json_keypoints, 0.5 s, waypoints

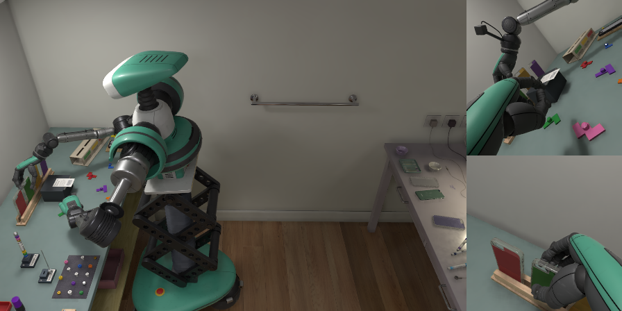R 606 58 115, -2 50 -87, 98 20 9, 28, tips 14 26 125, 21 68 125, 4 69 125, -13 69 121, -27 71 109. L 369 145 74, 29 -41 -87, -50 71 -50, 0, tips 33 -78 94, 29 -110 121, 5 -40 64, -10 -37 58, -22 -37 54. Base. Camera -348 1343 1322, 4 -79 -61, -100 -5 0
{"right": {"points": [608.0, -2.1, 218.7, 582.3, 52.8, 112.4, 629.2, 62.4, 116.9], "thumb": [14.5, 25.6, 124.7], "index": [21.0, 68.3, 125.3], "middle": [3.9, 68.8, 125.5], "ring": [-12.6, 68.9, 121.5], "little": [-27.1, 71.3, 109.4]}, "left": {"points": [334.5, 193.3, 178.4, 363.9, 151.7, 69.3, 373.9, 137.5, 79.3], "thumb": [32.9, -77.8, 94.4], "index": [29.2, -109.9, 121.2], "middle": [5.2, -40.4, 64.1], "ring": [-9.9, -37.4, 58.5], "little": [-21.6, -37.5, 54.4]}, "base": [0.0, 0.0, 0.000]}

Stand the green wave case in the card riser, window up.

{"right": {"points": [608.1, -1.1, 219.3, 588.2, 55.0, 113.6, 623.5, 62.3, 117.0], "thumb": [15.5, 32.6, 124.7], "index": [21.0, 63.3, 125.3], "middle": [3.9, 63.9, 125.5], "ring": [-12.6, 63.9, 121.5], "little": [-27.1, 66.3, 109.4]}, "left": {"points": [334.4, 193.3, 178.5, 363.8, 151.7, 69.4, 373.8, 137.5, 79.3], "thumb": [32.9, -77.9, 95.0], "index": [28.9, -109.1, 121.5], "middle": [5.2, -39.9, 64.4], "ring": [-9.9, -37.5, 58.2], "little": [-21.6, -36.7, 55.2]}, "base": [0.0, 0.1, 0.000]}
